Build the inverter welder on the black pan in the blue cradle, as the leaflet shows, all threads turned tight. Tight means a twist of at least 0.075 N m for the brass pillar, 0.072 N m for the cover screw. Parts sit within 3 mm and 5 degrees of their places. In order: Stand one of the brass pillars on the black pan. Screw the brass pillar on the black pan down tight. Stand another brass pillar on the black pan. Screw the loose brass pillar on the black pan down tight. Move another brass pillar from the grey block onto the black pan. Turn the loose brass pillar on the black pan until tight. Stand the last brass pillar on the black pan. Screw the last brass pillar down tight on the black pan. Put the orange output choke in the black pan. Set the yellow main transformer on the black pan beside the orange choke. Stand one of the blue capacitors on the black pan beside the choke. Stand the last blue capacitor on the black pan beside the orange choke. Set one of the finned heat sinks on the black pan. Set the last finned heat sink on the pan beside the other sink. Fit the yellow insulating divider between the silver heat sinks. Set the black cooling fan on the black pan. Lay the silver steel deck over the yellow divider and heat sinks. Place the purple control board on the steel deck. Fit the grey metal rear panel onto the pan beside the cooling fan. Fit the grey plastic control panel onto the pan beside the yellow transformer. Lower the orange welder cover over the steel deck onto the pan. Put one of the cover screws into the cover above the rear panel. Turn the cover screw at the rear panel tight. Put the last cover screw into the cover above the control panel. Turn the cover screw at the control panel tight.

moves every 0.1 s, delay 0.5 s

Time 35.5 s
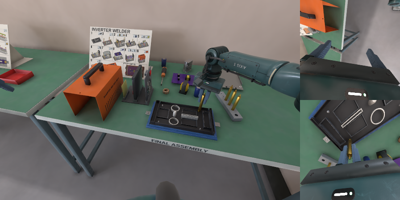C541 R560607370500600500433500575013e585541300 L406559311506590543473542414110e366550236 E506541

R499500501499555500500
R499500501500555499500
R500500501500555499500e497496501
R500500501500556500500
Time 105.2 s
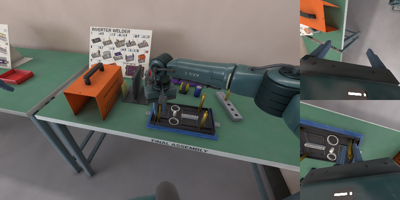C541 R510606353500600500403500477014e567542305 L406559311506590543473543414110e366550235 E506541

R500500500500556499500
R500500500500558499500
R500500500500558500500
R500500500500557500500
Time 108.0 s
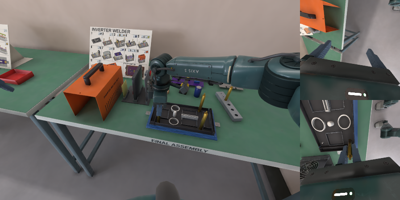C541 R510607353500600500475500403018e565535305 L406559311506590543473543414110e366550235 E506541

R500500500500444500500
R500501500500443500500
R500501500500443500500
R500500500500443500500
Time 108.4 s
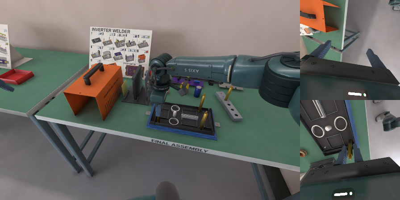C541 R510607353500600500478500402020e565535305 L406559311506590543473543414110e366550235 E506541

R500500500500442500500
R500500500500442500500
R501500500499442500500
R501500500499442500500
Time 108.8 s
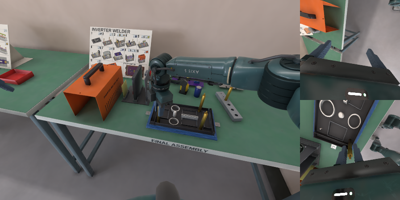C541 R510607353500600500557500418020e566537305 L406559311506590543473543414110e366550235 E506541

R500500500500442500500
R500500500500442500500
R500500500500442500500
R500500500500443500500
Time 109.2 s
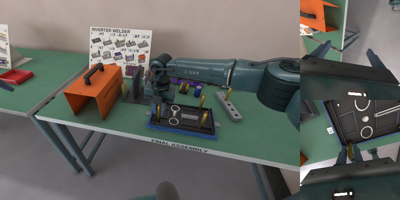C541 R510606353500600500600500491020e566538305 L406559311506590543473543414110e366550235 E506541

R500500500500443500500
R500500500499442500500
R500500500499442500500
R500500500500443500500
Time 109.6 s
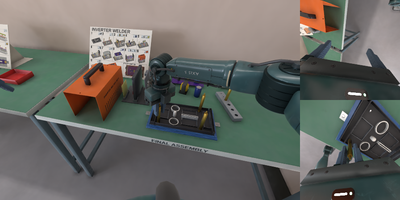C541 R510607353500600500571500571020e566540305 L406559311506590543473543414110e366550235 E506541

R500500500500443500500
R500500500499442500500
R500500500499442500500
R500500500499442500500
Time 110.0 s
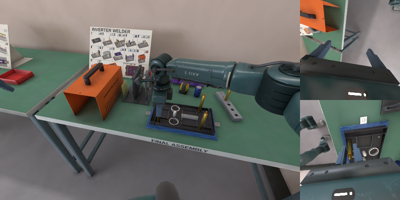C541 R510606353501600500491500600020e566540305 L406559311506590543473543414110e366550235 E506541

R500500500500442500500
R500500500500446500500
R500500500500467500500
R500500500500488500500
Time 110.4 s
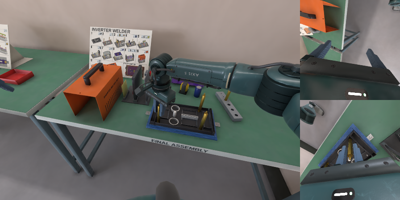C541 R510606353501600500418501558020e567541305 L406559311506590543473543414110e366550235 E506541

hold
hold
R500500500500500500489
hold
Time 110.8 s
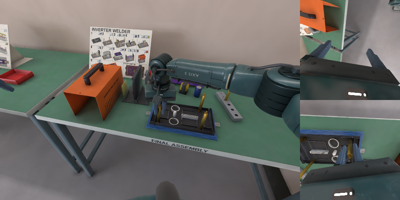C541 R510606353501600500402501481020e567542305 L406559311506590543473543414110e366550235 E506541

hold
hold
R500500500500504500500
R500500500500524500496
R500500500500546500504e499495501
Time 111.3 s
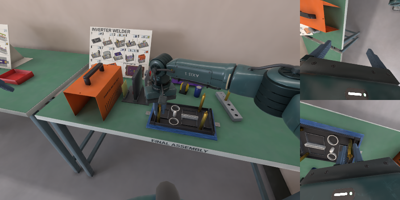C541 R510607353501600500403501476016e567542305 L406559311506590543473543414110e366550235 E506541

R500500500500555500500
R500500500500557500500
R500500500500557500500
R500500500500558500500
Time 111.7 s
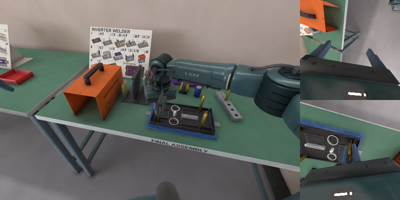C541 R510607353500600500402500479013e567542305 L406559311506590543473543414110e366550235 E506541

R500500500500558499500
R500500500500557499500
R500500500501557500500
R500500500501558500500
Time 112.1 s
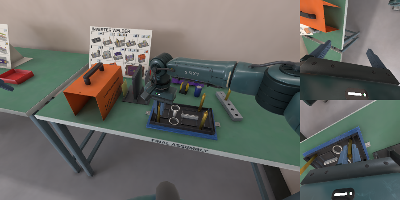C541 R510606353500600500421500561013e567540305 L406559311506590543473543414110e366550236 E506541

R500500500500558500500
R500500500500557500500
R500500500500557499500
R500500500500557499500
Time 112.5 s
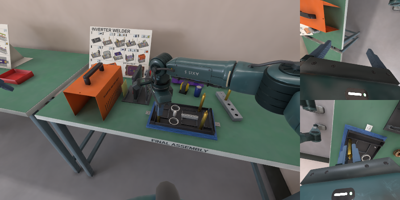C541 R510606353500600500495500600013e567539305 L406559311506590543473543414110e366550236 E506541

R500500500500557500500
R500500500501557500500
R500500500501557499500e498494500
R500500500500557499500
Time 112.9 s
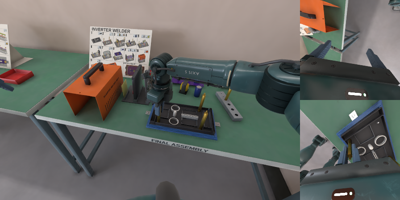C541 R510606353500600500573500568013e566539305 L406559311506590543473543414110e366550236 E506541

R500500500500557500500
R500500500500554500500
R500500500500534499500
R500500500500512499500
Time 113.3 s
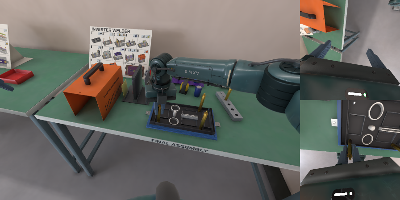C541 R510606353500600500599500489013e566538305 L406559311506590543473543414110e366550236 E506541

hold
hold
R500500500500500500510
R500500500500500500507
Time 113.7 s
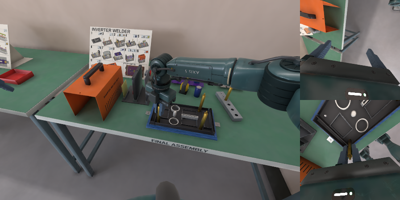C541 R510607353500600500562500421014e566537305 L406559311506590543473543414110e366550235 E506541

hold
hold
R500499500
R500491500
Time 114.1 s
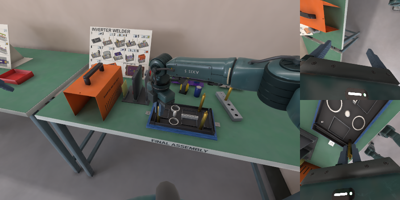C541 R510607353500600500558500418014e566537305 L406559311506590543473543414110e366550235 E506541

R500480500
R500470499
R500464500
R500468500
R500476500
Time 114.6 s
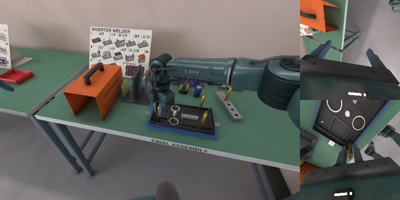C541 R510606353500600500558500418020e566536305 L406559311506590543473543414110e366550235 E506541

R500488500
R500496500
hold
hold
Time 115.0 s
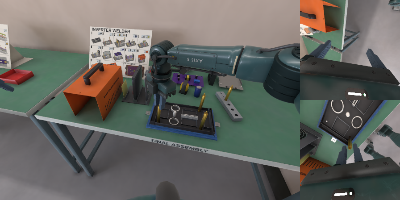C541 R510593353500600500558500419020e567529304 L406559311506590543473543414110e366550236 E506541

R507500502500497500503
R513499503500494500500
R511499502
hold
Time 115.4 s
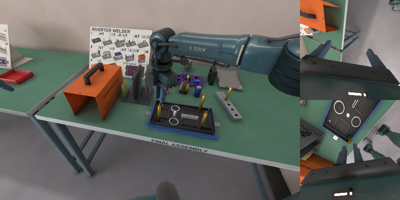C541 R510588353500600500558500418020e567527304 L406559311506590543473543414110e366550235 E506541

hold
hold
hold
hold
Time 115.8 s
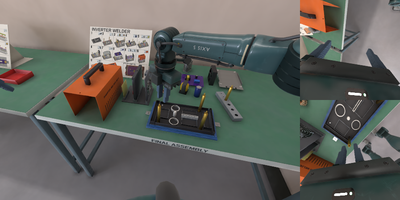C541 R513588353500600500562500422023e569527304 L406559311506590543473543414110e366550235 E506541

B504499500
B516498500
B531496501
B544495502
B551494502
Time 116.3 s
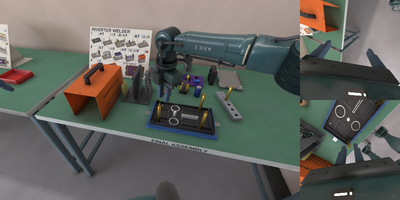C541 R514588353500600500562500422023e569527304 L406559311506590543473543414110e366550235 E506541

R500501501 B550494501
B541495501
B527497501
B511499500
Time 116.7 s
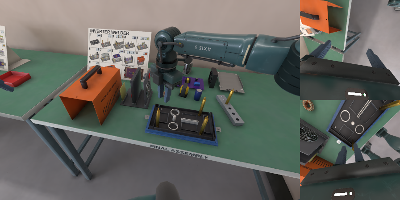C541 R514587354500600500562500422023e569527304 L406559311506590543473543414110e366550236 E506541

hold
hold
hold
hold
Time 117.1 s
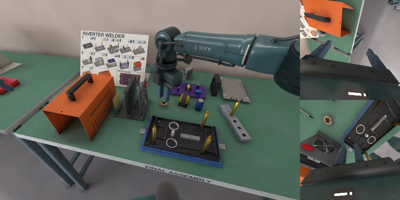C541 R513588353500600500562500422023e569527303 L406559311506590543473543414110e366550235 E506541

hold
hold
R512499502500494500500
R525497505500487500500
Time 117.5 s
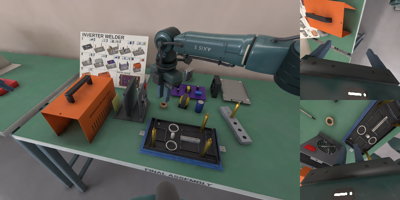C541 R513588354500600500562500422023e569527304 L406559311506590543473543414110e366550236 E506541

R538495508500479500500
R546495509500472500500
R550495508500469500500
R552496506500467500500
R553496504500467500500
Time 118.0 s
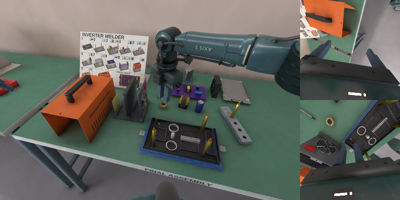C541 R517587354500600500567500426023e573527303 L406559311506590543473543414110e366550235 E506541

R554498503500468500500
R555499502500469500500
R554501501500470500500
R553503499500472500500
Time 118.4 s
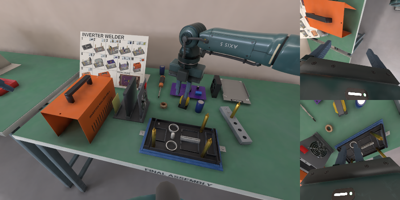C541 R537585358500600500591500460023e587528299 L406559311506590543473543414110e366550235 E506541

R554505499500474500500
R553508499500476499500
R548510499500479499500
R537509499500485500500
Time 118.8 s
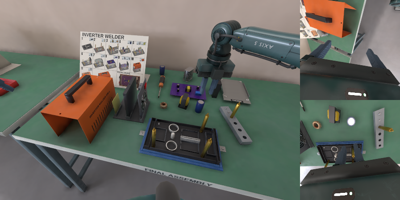C541 R561584358500600501600500506023e599529292 L406559311506590543473543414110e366550235 E506541

R524507500500491500500
R512504501
hold
R500500500
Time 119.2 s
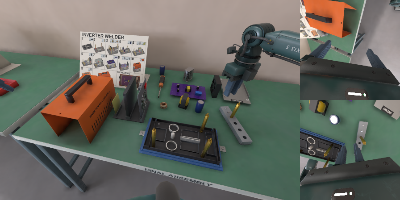C541 R584587358500600501590500543023e608532286 L406559311506590543473543414110e366550235 E506541

hold
R500500500500499500500
hold
R500504500500500500500
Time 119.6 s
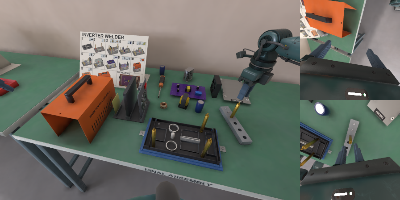C541 R593590358500600500585500553023e610534284 L406559311506590543473543414110e366550235 E506541

R500513500
R500521500499501500500
R500526500
R499527500
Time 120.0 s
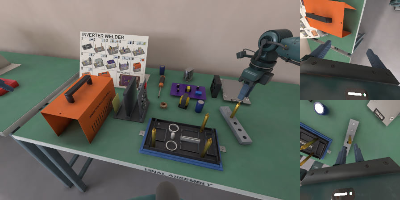C541 R593590358500600500584500554023e610534284 L406559311506590543473543414110e366550235 E506541

R500527500e499509500
R500524500e499506501
R500518500
R500511501
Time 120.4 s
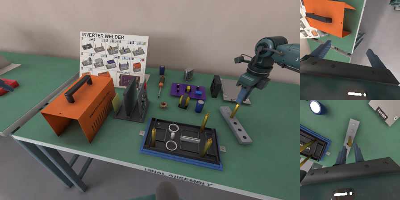C541 R593598358500600500585500553023e609537285 L406559311506590543473543414110e366550235 E506541

R500505500
hold
hold
R500500500500500500477
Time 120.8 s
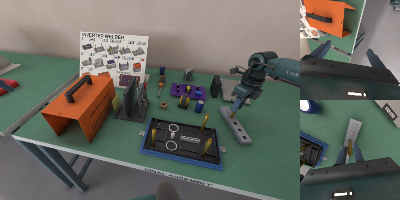C541 R593608358500600500585501553023e609541285 L406559311506590543473543414110e366550235 E506541

hold
hold
hold
hold
hold
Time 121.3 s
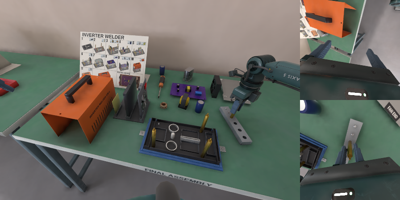C541 R593609358500600500585500553023e609541286 L406559311506590543473543414110e366550235 E506541

hold
hold
R500490500
R500481500
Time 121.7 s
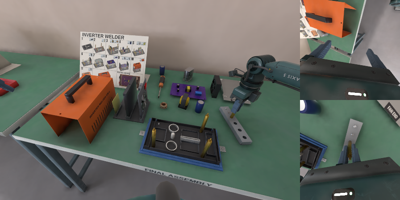C541 R593609358500600500585500553012e609541286 L406559311506590543473543414110e366550235 E506541

R500478500
R500481500
R500488500
hold
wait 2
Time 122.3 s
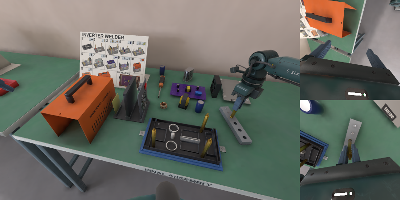C541 R593603358500600500585500553012e609539285 L406559311506590543473543414110e366550235 E506541

R489493501500492500500
R477485501500482500500
R467478501501473500500
R462476501500468500500
R458477501500465500500
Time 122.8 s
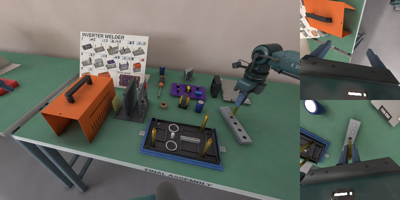C541 R593600358500600500585501553012e609537285 L406559311506590543473543414110e366550235 E506541

R456481500500465500500
R456485499500465500500
R455489498500464500500
R454493497500464500500
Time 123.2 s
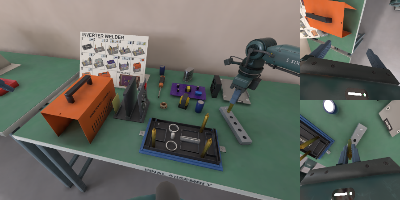C541 R583593358500600500565500576012e606534288 L406559311506590543473543414110e366550235 E506541

R453497496500465501500
R452502495500465501500
R452506494500465500500
R451509493500464500500
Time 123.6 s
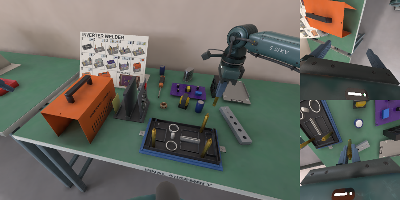C541 R563586358500600500517500599012e598531293 L406559311506590543473543414110e366550235 E506541

R451512492500464500500
R453517491500465500500
R455520491500465500500
R461521492500467500500
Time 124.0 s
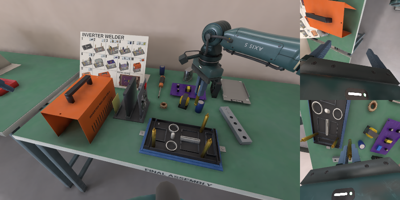C541 R545585357500600500470500595012e591531297 L406559311506590543473543414110e366550235 E506541

R469520493500470500500
R483517496500479500500
R494513499500489501500
R499507500500496501500
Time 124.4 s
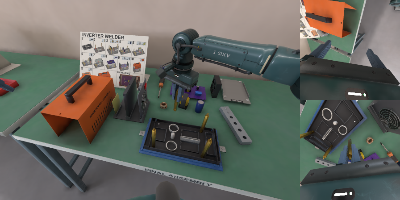C541 R521592353500600500420500560012e575535303 L406559311506590543473543414110e366550235 E506541

R500502500500499500500
hold
hold
R500504499
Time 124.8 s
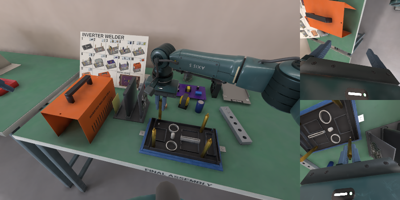C541 R510599351501600500404501528012e569539305 L406559311506590543473543414110e366550235 E506541

R500507498
R500508498
R500507499e499499501
R501508500
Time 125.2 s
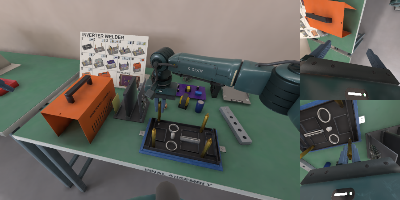C541 R510601351500600500403500524012e569540305 L406559311506590543473543414110e366550235 E506541

R500507500
R500505500
R500502500
hold
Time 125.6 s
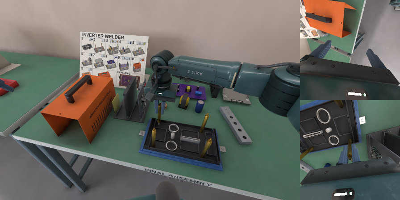C541 R510604350500600500403500524012e569541305 L406559311506590543473543414110e366550235 E506541

hold
R500501500500523500506
R500501500500547499500
R500501500500556499500
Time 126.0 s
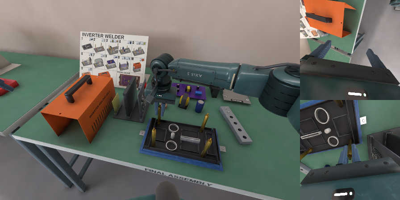C541 R510606350500600500403500524012e569541305 L406559311506590543473543414110e366550236 E506541

R500501500500557500500
R500501500500557500500
R500501500500557499500
R500501500500556499500
R500501500500556500500
